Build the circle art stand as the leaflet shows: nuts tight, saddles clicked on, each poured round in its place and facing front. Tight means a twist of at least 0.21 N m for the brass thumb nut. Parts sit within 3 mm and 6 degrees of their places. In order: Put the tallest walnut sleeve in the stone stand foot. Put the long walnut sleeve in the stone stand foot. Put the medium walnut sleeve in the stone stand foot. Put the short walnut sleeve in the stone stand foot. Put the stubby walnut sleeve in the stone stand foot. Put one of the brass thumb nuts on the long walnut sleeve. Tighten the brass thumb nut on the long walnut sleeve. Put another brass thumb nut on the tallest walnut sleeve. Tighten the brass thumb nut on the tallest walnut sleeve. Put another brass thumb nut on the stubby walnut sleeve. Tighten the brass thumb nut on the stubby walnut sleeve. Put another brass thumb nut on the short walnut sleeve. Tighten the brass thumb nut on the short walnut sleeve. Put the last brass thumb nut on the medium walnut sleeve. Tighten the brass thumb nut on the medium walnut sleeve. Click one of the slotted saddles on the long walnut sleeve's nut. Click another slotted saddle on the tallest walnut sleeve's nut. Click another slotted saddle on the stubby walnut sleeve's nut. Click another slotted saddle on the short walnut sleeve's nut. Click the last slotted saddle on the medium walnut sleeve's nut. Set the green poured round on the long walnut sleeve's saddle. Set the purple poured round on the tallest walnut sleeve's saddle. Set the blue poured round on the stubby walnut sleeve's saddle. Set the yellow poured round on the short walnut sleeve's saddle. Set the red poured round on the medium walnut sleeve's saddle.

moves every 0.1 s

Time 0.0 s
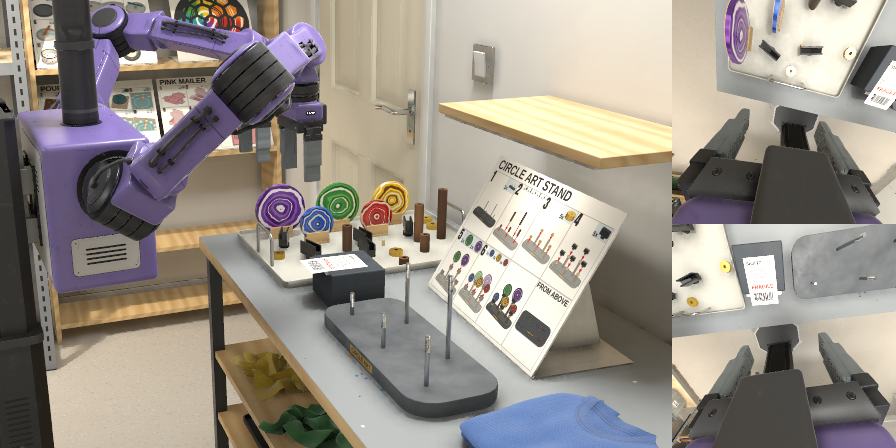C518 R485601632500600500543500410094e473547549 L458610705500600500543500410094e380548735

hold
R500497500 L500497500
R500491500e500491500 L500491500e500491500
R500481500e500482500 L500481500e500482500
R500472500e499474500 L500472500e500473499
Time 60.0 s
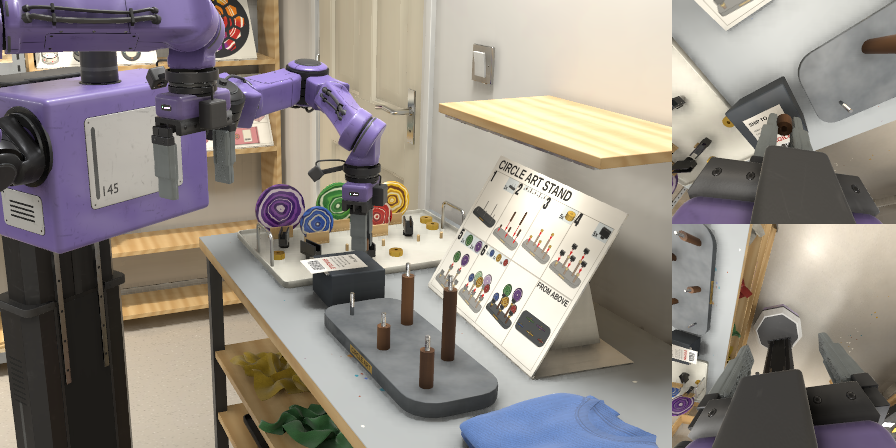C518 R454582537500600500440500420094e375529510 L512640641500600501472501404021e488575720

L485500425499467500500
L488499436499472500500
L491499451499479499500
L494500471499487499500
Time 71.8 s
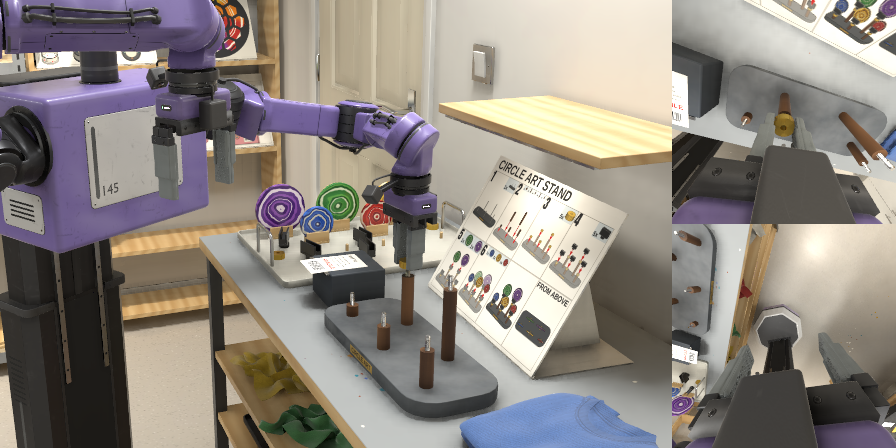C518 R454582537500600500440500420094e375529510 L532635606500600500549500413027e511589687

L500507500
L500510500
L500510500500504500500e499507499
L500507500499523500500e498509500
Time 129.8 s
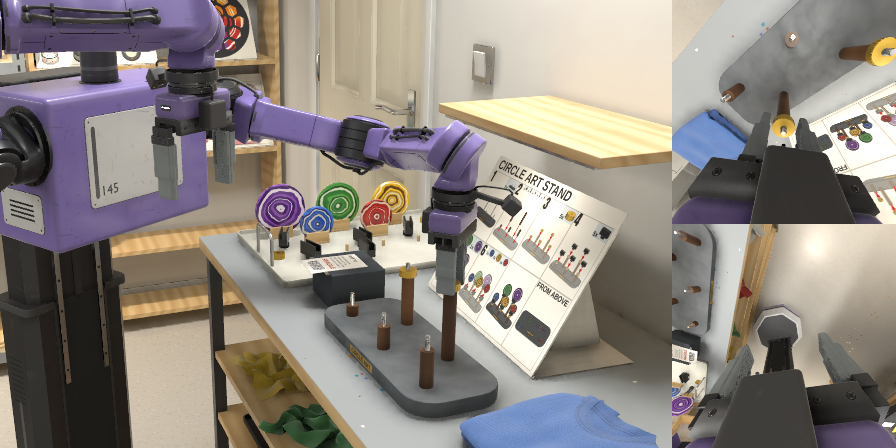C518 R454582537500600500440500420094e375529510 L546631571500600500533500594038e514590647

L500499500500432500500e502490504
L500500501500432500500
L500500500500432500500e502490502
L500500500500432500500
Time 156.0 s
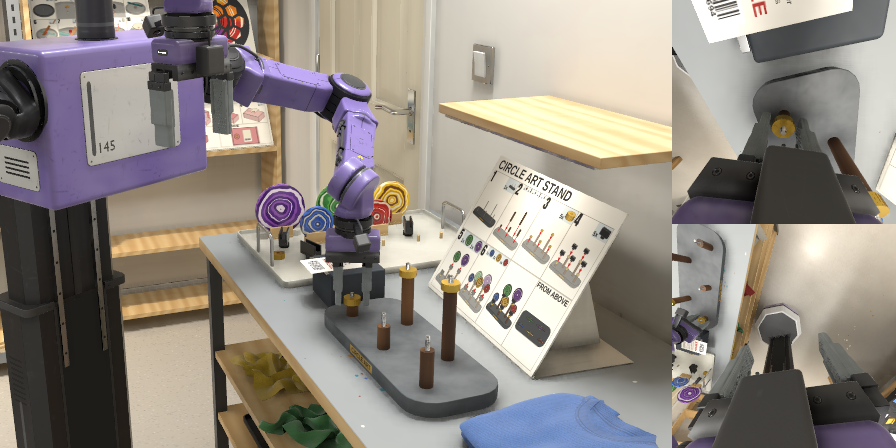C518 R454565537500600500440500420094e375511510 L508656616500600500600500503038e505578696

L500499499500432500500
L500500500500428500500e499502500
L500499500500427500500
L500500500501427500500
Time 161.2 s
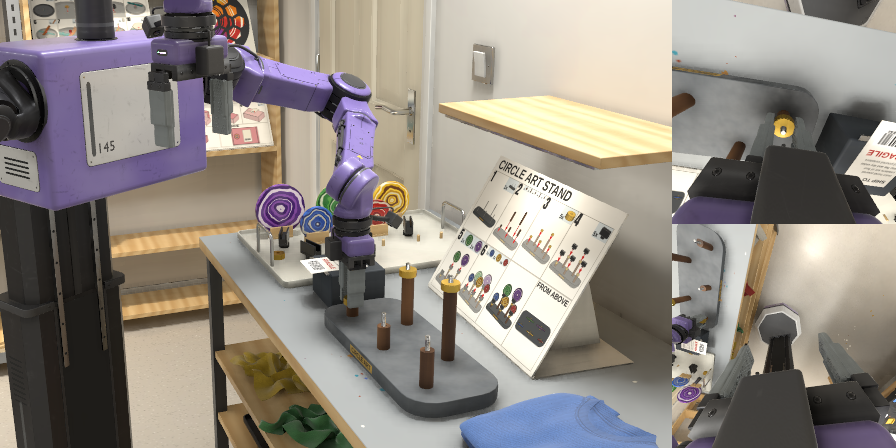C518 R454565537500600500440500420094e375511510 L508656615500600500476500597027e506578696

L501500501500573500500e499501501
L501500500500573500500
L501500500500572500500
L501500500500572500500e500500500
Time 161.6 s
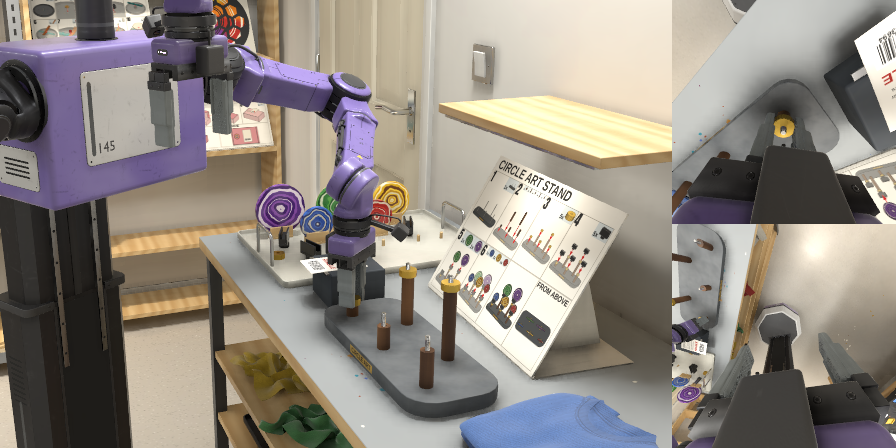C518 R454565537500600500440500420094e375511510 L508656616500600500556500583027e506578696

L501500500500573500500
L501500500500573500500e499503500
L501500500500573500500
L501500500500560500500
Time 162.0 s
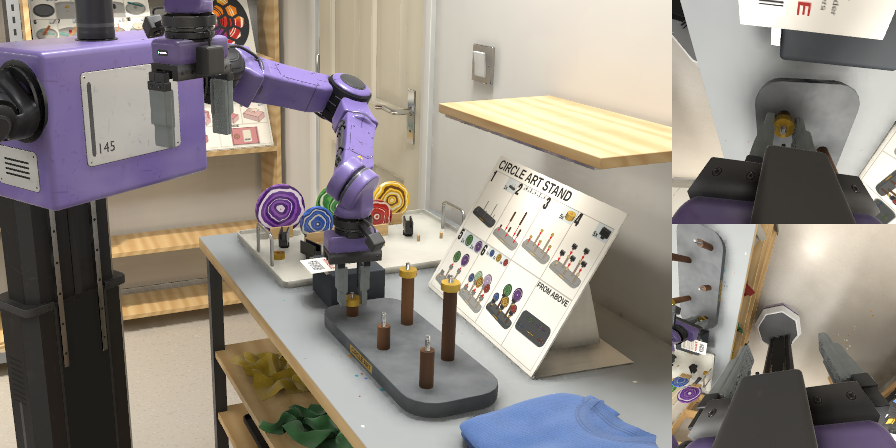C518 R454565537500600500440500420094e375511510 L508656616500600500597500524027e505578696

L501500499500538500500
hold
hold
hold
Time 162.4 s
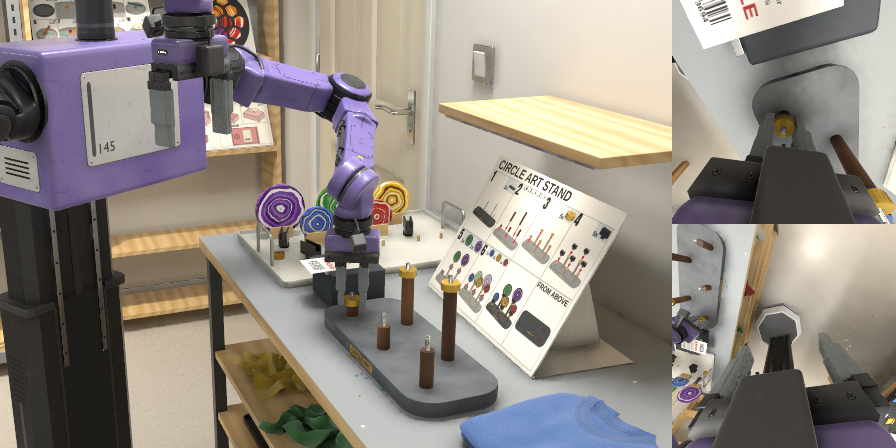C518 R454565538500600500440500420094e375511510 L508656616500600500600500491027e506578696

hold
L500500499500500500511
hold
hold
L500500500
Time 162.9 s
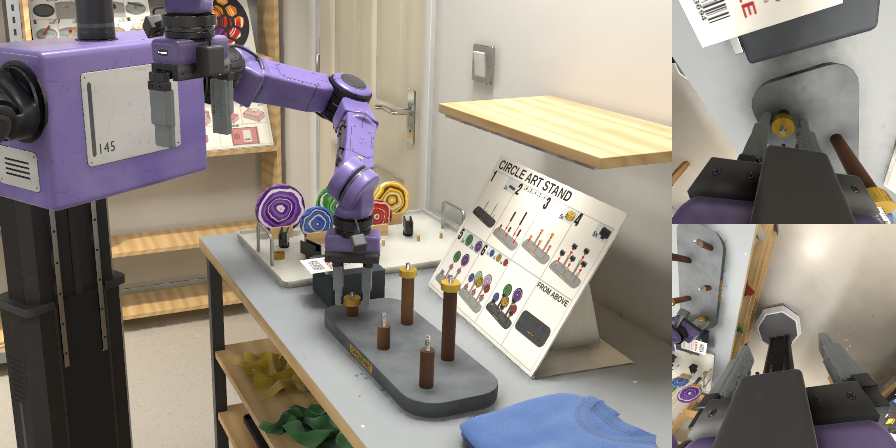C518 R454565537500600500440500420094e375511510 L509656615500600500600500490038e506578696

L500500501500487500500
L500500501500465500500e499501501
L500500500500444500500
L500500500500432500500e499502500
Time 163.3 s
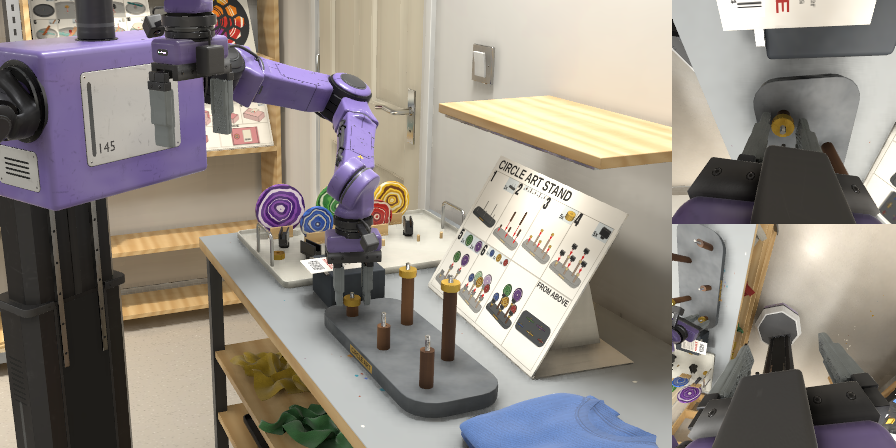C518 R454565537500600500440500420094e375511510 L509656616500600500598500521038e506578696

L500499500500428500500
L500500500500427500500
L500500500500427500500e500500500
L500500500500427500500
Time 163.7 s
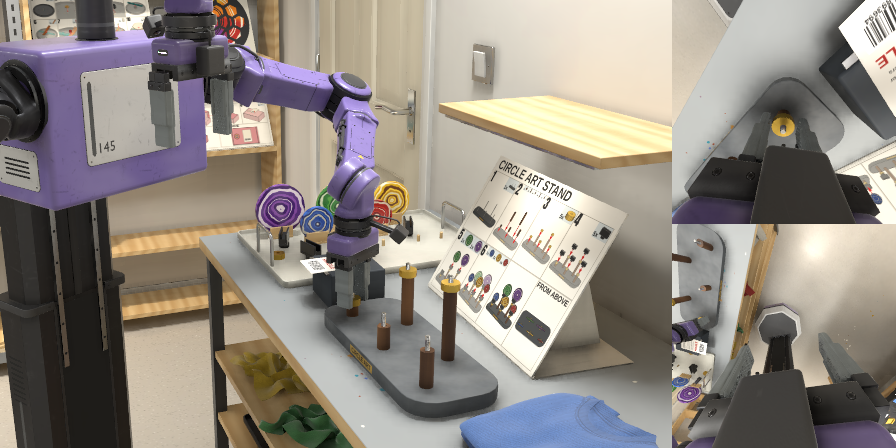C518 R454565537500600500440500420094e375511510 L509656616500600500550500586038e506578696

L499500500500428500500
L500499500501428500500e500501500
L500500500501428500500
L500500500500427500500
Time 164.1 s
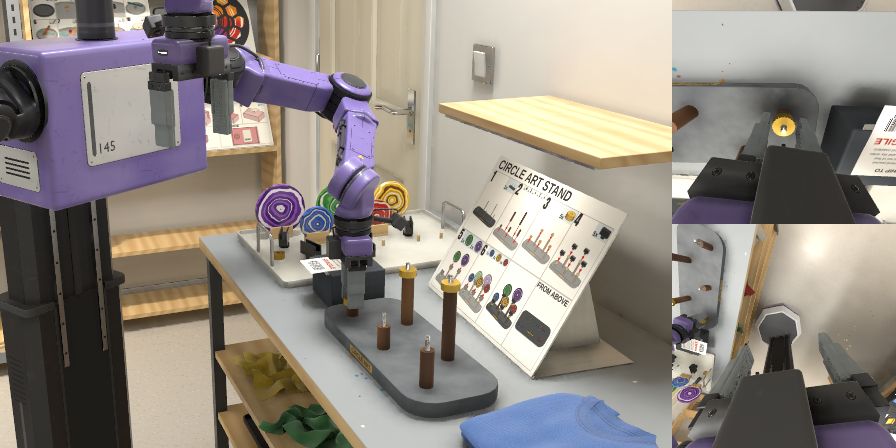C518 R454565537500600500440500420094e375511510 L509656616500600500470500595038e506578696

L500500500500427500500e500500500
L500500500500427500500
L499500500500427500500
L500500500500428500500e500500499
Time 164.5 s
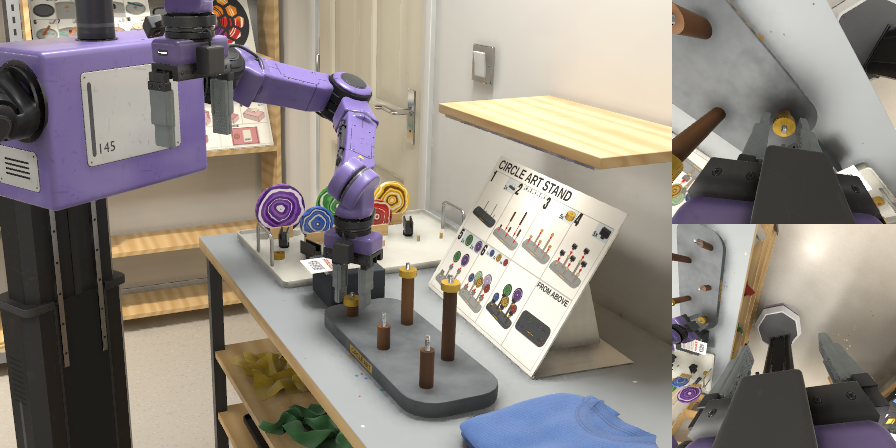C518 R454565537500600500440500420094e375511510 L509656616500600500409500541038e506578696

L500500500500428500500
L500500500500428500500e499502500
L500500500500427500500
L500500500500427500500
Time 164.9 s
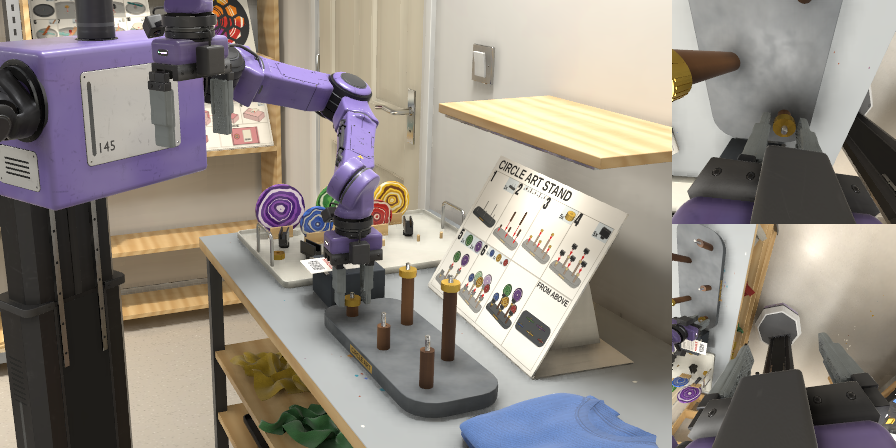C518 R454565537500600500440500420094e375511510 L509656616500600500408500460038e506578696

L500500500500427500500e500500500
L500500500500427500500
L499499500500428500500
L499499500500428500500e500500500
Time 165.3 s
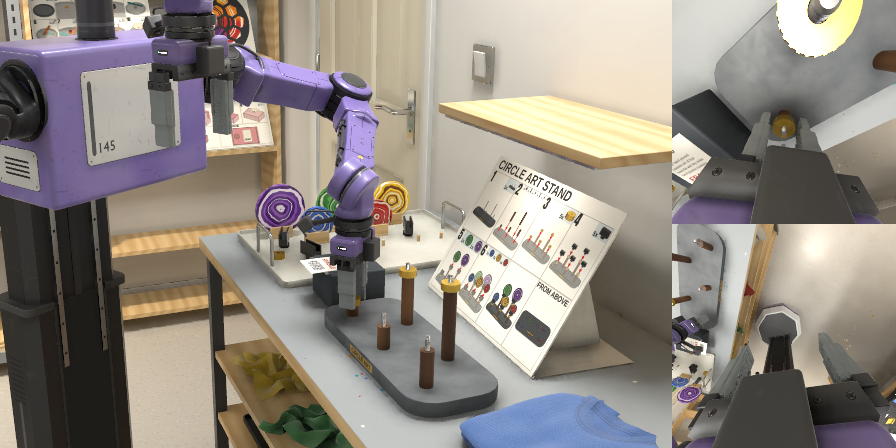C518 R454565537500600500440500420094e375511510 L509656616500600500468500405038e506577696

L500499500500428500500
L500500500500427500500
L500500500500440500500e500500500
L500500500500462500500
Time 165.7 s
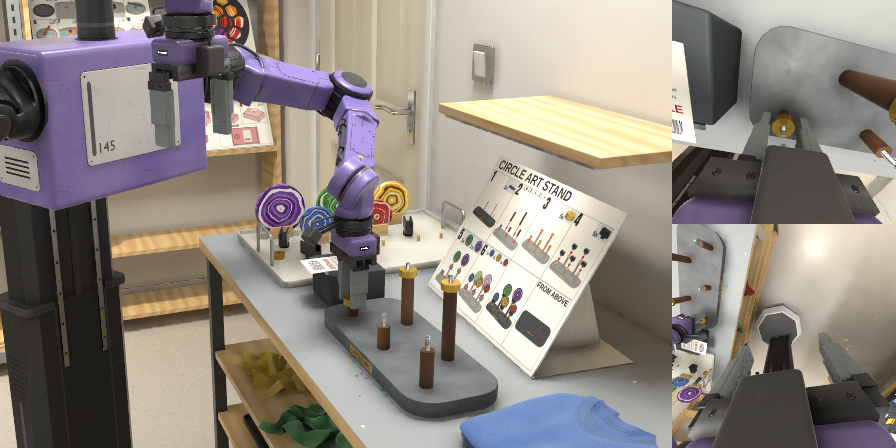C518 R454565537500600500440500420094e375511510 L509656616500600500547500412038e506577696

hold
L500500500
L500500500500499500492
hold
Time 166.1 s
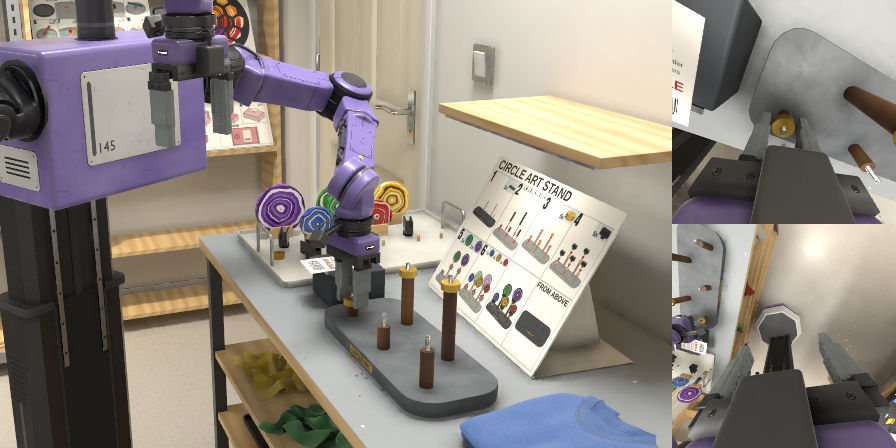C518 R454565537500600500440500420094e375511510 L509656616500600500560500420030e506577696

L500500500500500500492
hold
hold
hold
L500500500500513500492
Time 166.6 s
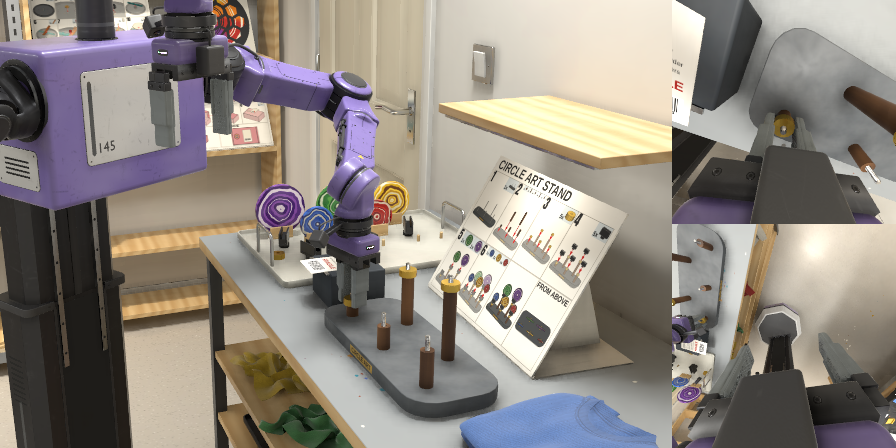C518 R454565537500600500440500420094e375511510 L508656616500600500560500420028e506577696

L500500500500535500500
L500500500500556500500e499502501
L500500500500568500500
L500500500500571500500
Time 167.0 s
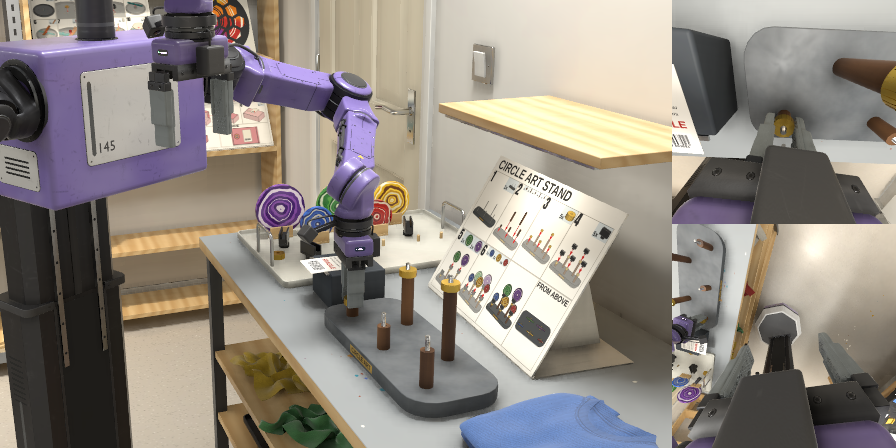C518 R454565537500600500440500420094e375511510 L509656616500600500513500401027e506578696

L500500500500572501500e500500501
L500500500500572501500
L500500500500573501500
L500500500500573501500e500500501
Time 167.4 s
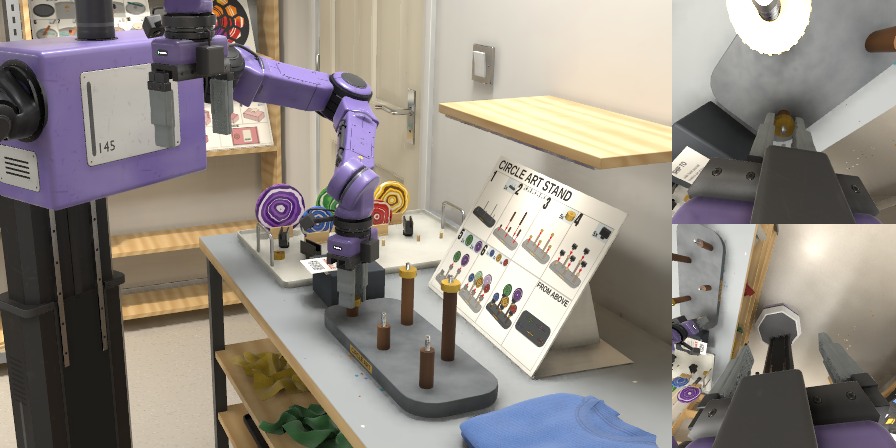C518 R454565537500600500440500420094e375511510 L509656615500600500436500423027e506577696

L500500501500573500500
L500500501500573500500e498503502
L500500501500573501500
L500500501500572501500
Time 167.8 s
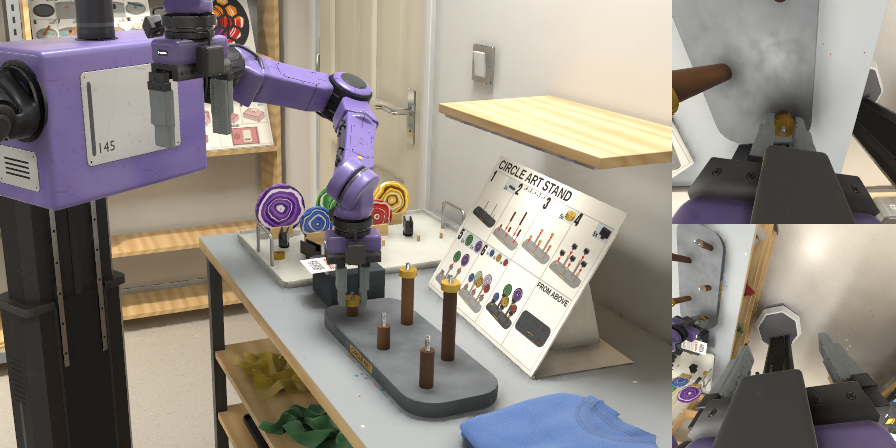C518 R454565537500600500440500420094e375511510 L508656615500600500401500487027e506578696

L500500501500572501500e499502501
L501500501500572501500
L501500501500573500500
L501500501500573500500
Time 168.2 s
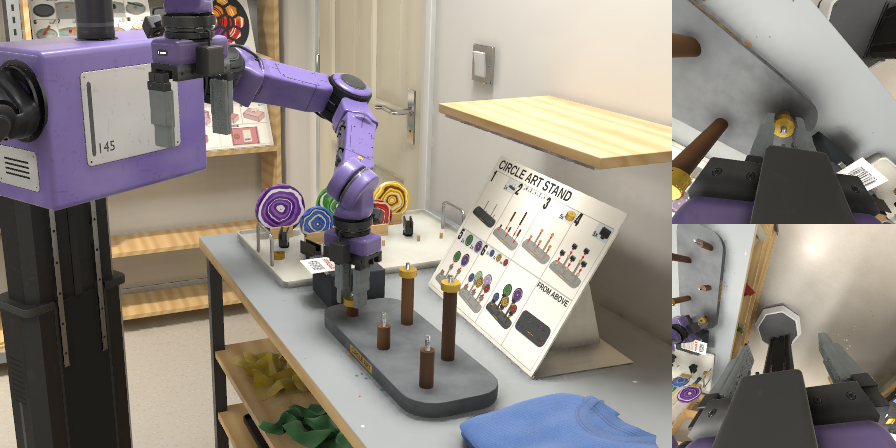C518 R454565537500600500440500420094e375511510 L508656615500600500430500572027e506578696

L501500501500573500500e500500500
L501500501500573500500
L501500500500573500500e499503501
L501500500500573500500
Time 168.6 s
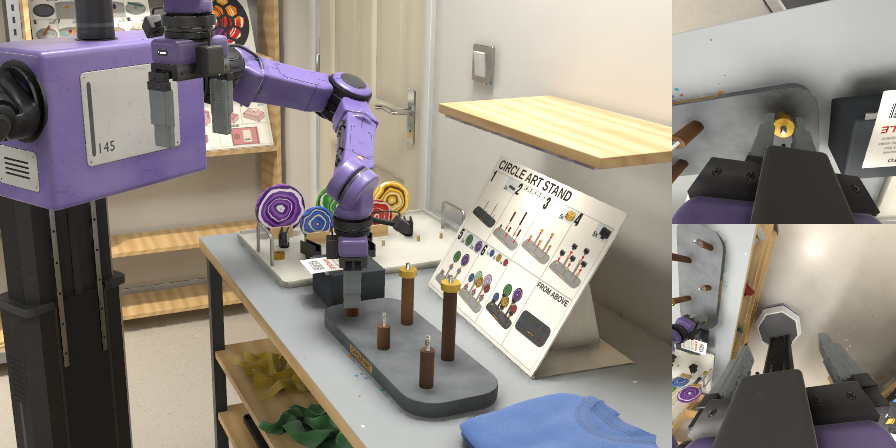C518 R454565537500600500440500420094e375511510 L508656616500600500497500600027e506578696

L501500500500572500500
L501500500500572500500e499501501
L501500500500572500500
L501500500500573500500
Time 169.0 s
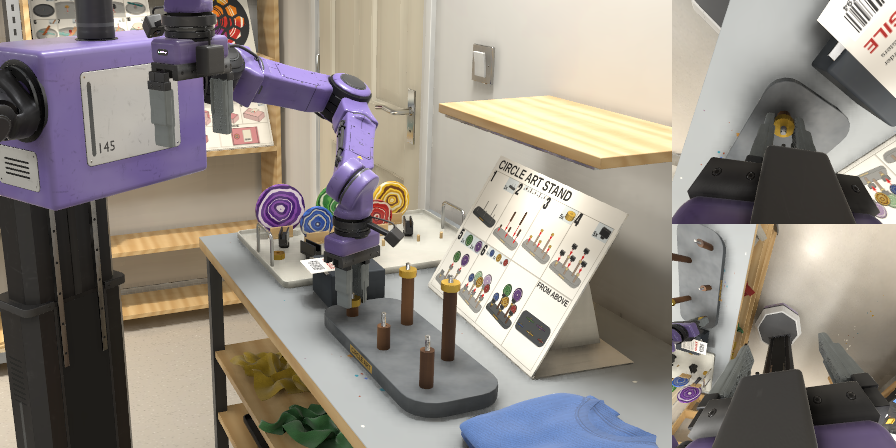C518 R454565537500600500440500420094e375511510 L508656616500600500572500570027e505578696

L501500500500573500500e500500500
L501500500500560501500
L501500500500538501500
hold
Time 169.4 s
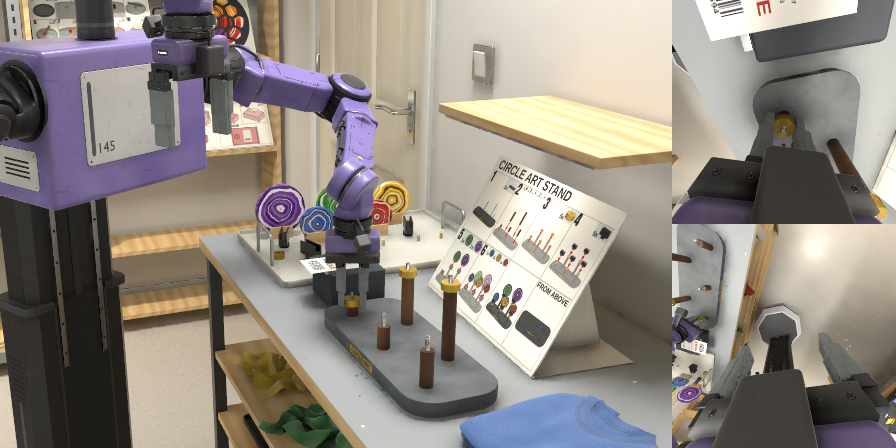C518 R454565537500600500440500420094e375511510 L508656616500600500600500495027e505578696

hold
hold
L500500499500500500500
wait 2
L500500499500499500511
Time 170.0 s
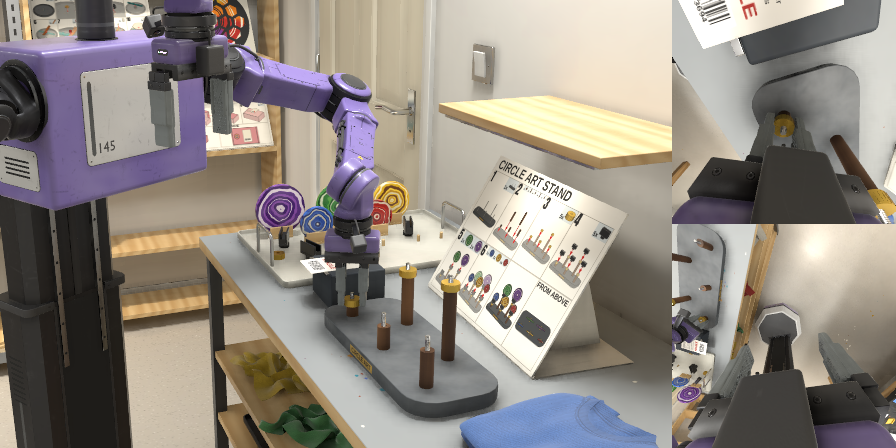C518 R454565538500600500440500420094e375511510 L508656616500600500600500491027e506578696

hold
L500500500
hold
L500500501500497500500
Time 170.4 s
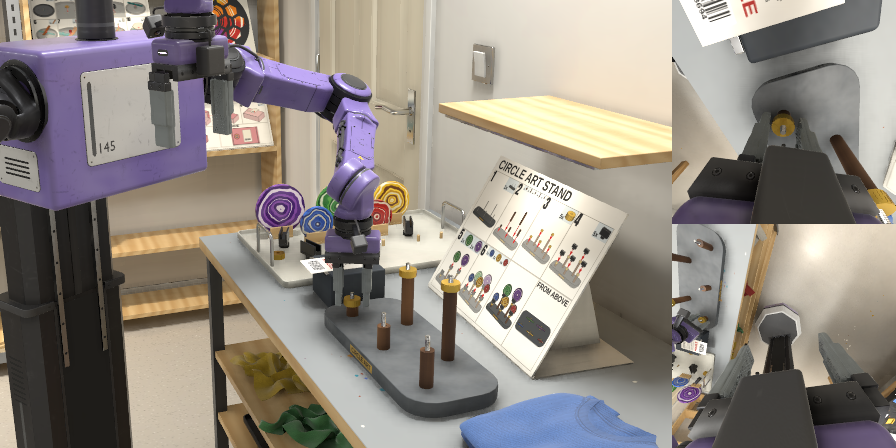C518 R454565537500600500440500420094e375511510 L509657615500600500600500491038e506578696

L500500500500479500500
L500500500500457500500e499502500
L500500500500440500500
L500500500500434500500
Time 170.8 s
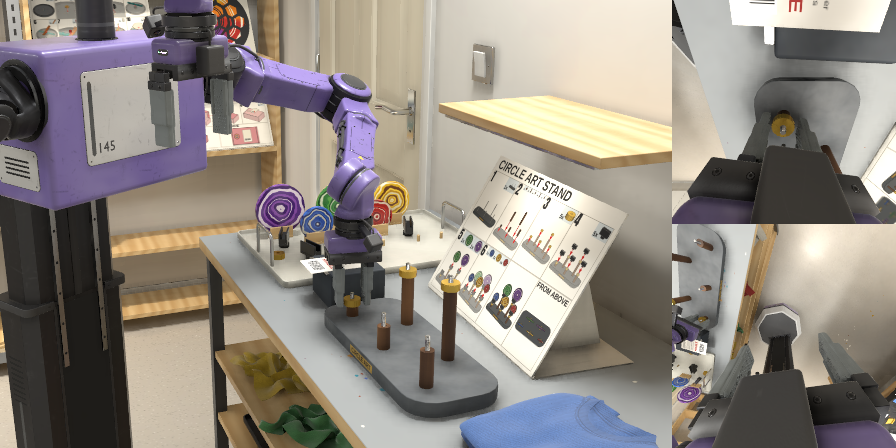C518 R454565537500600500440500420094e375511510 L508657616500600500596500529038e505578696

L500500500500432500500e500500500
L500500500500432500500
L500500500500432500500
L500500500500432500500e500500500
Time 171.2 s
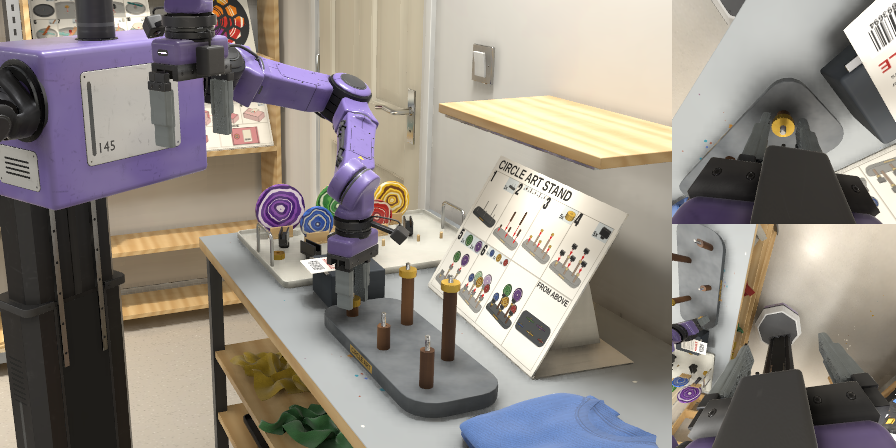C518 R454565537500600500440500420094e375511510 L509657616500600500548500588038e506578696

L500500500500432500500
L499500500500432500500
L500499500501432500500e500501500
L500499500501432500500
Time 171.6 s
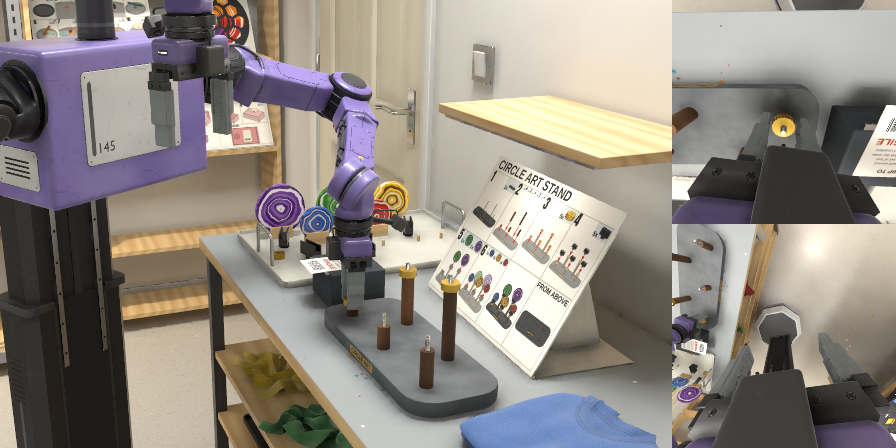C518 R454565537500600500440500420094e375511510 L509657616500600500472500596038e506578696

L500500500501432500500
L500500500500432500500e499502500
L500500500500432500500
L500500500500432500500
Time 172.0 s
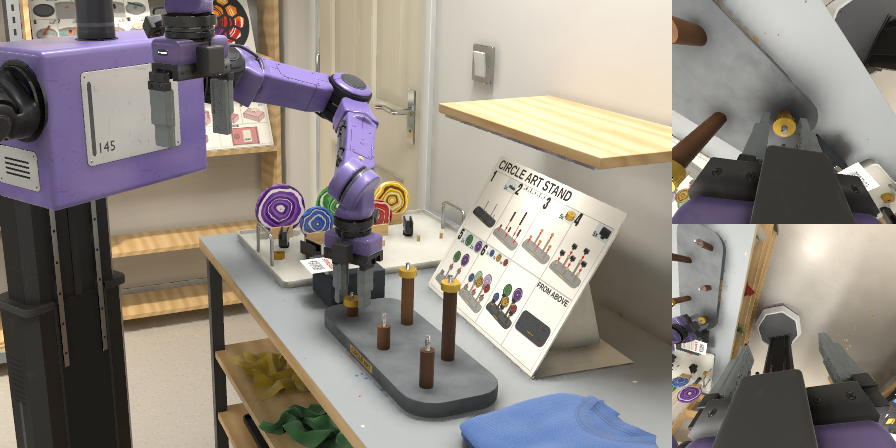C518 R454565537500600500440500420094e375511510 L509656615500600500417500556038e505578696

L500500500500432500500
L500500500500432500500e500500500
L500500500500432500500
L500500500500432500500
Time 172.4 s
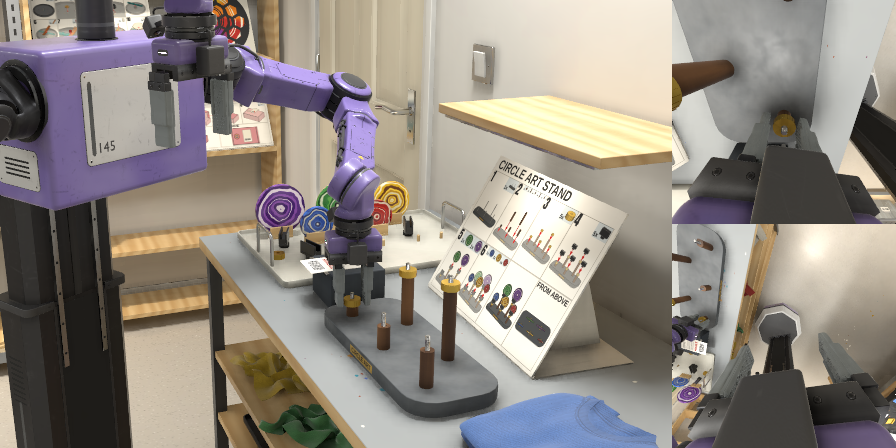C518 R454565537500600500440500420094e375511510 L509657616500600500404500472038e506578696

L500500500500432500500e500500500
L499500500500432500500
L499500500500432500500
L499500500500435500500e500500500
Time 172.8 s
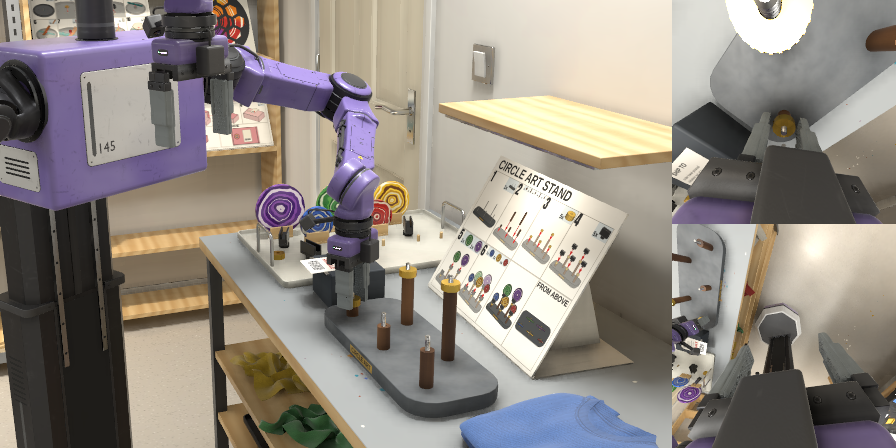C518 R454565537500600500440500420094e375511510 L508657616500600500452500412038e506577696

L500500500500453500500
hold
hold
L500499500500499500492
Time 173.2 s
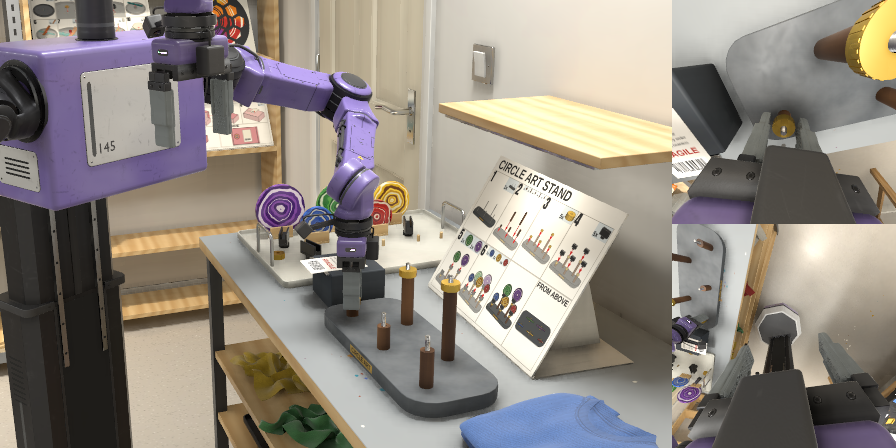C518 R454565537500600500440500420094e375511510 L508657616500600500491500400038e506578696

hold
hold
L500500500500500500492
hold
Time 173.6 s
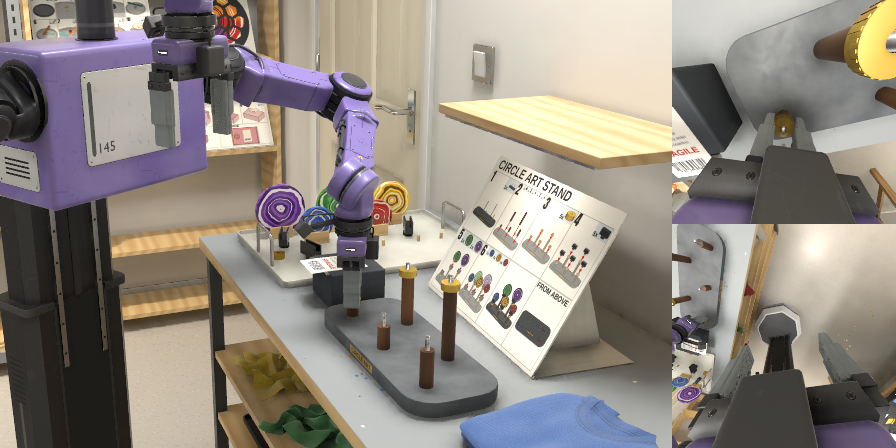C518 R454565537500600500440500420094e375511510 L508656616500600500491500400027e506578696

L500500500500500500492
L500500500500503500500
L500500500500520500500
L500500500500540500500
L500500500500556500500e499502500
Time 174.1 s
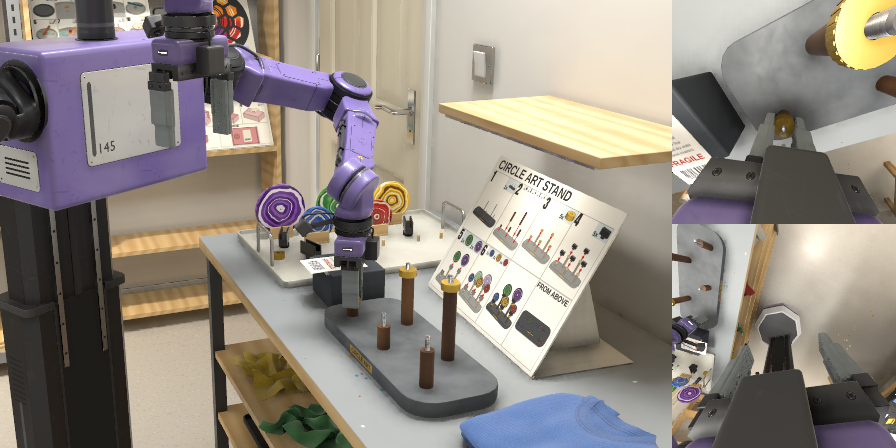C518 R454565537500600500440500420094e375511510 L508656616500600500480500402027e506577696

L500500500500562500500
L500500500500564500500
L500500500500564500500e500501499
L500500500500564500500
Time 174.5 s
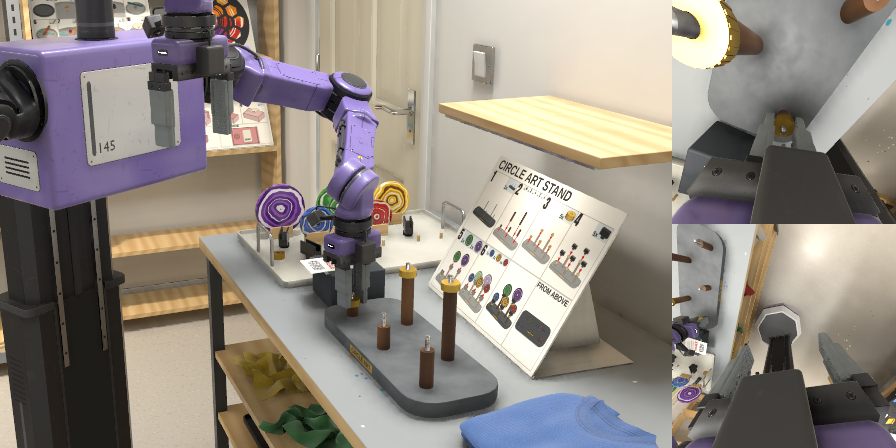C518 R454565537500600500440500420094e375511510 L508656615500600500416500446027e506577696

L500500501500564500500
L500500501500564500500e499502500
L500501501500564500500
L500501501500564500500
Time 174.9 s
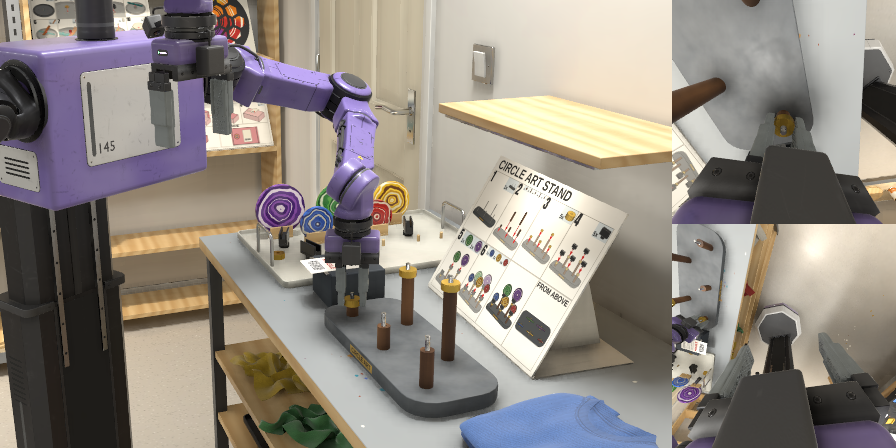C518 R454565537500600500440500420094e375511510 L508657615500600500401500516027e506578696

L501501501500564500500
L501501501500564500500e499502500
L501501500500561500500
L501501500500551500500
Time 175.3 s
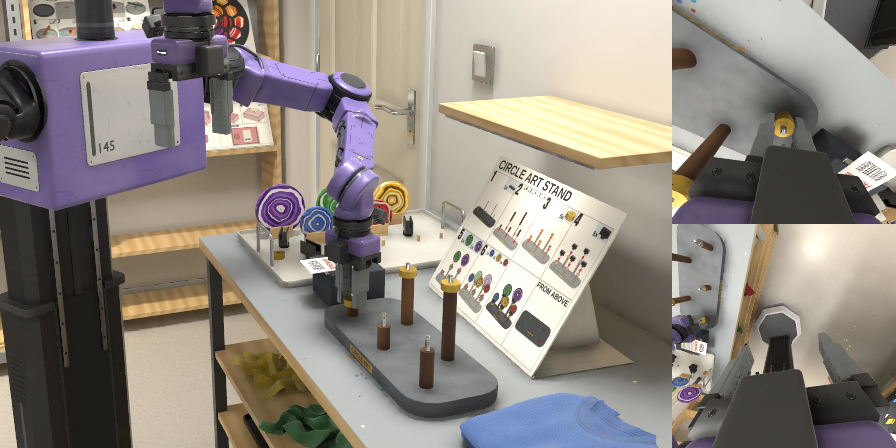C518 R454565537500600500440500420094e375511510 L508657615500600500437500578027e506578696

L501501500500540500500
L501500500500532500500
L501500500500527500500
L500500500500519500500
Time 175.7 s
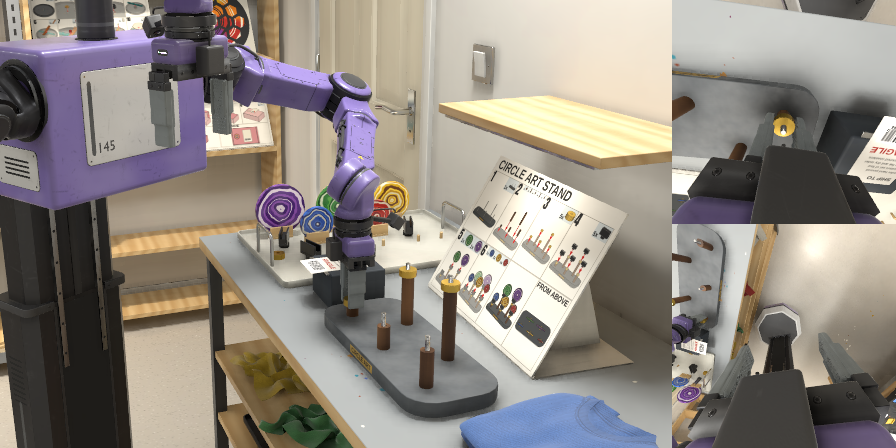C518 R454565537500600500440500420094e375511510 L509657616500600500473500596029e506578696

L500500500500511500500
hold
hold
hold
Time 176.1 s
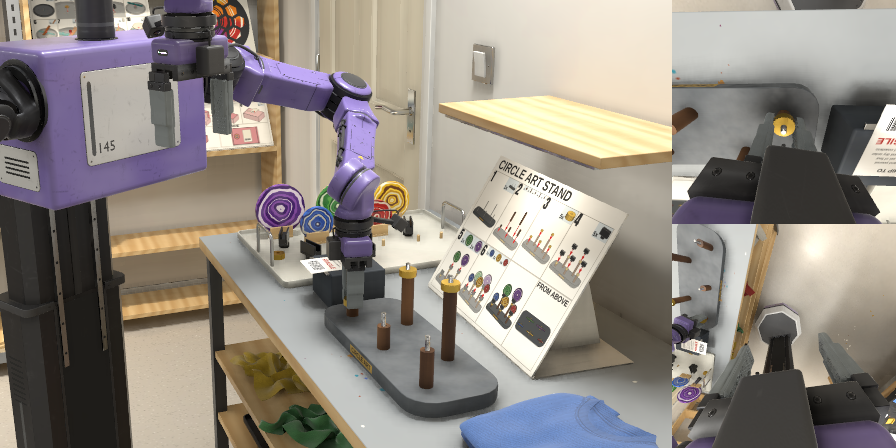C518 R454565537500600500440500420094e375511510 L509657616500600500482500598029e506577696

L500500500500501500515
hold
hold
hold
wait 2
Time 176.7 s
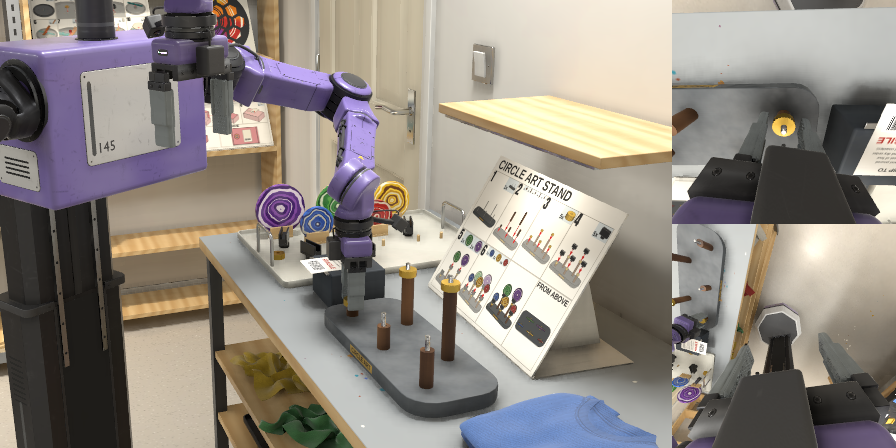C518 R454565537500600500440500420094e375511510 L509657616500600500483500598044e506577696

R499500499 L499486500e499498503
R497500499 L500470500e499493505
R494500497 L500448500500499500500
R491499496 L500433500500497500503
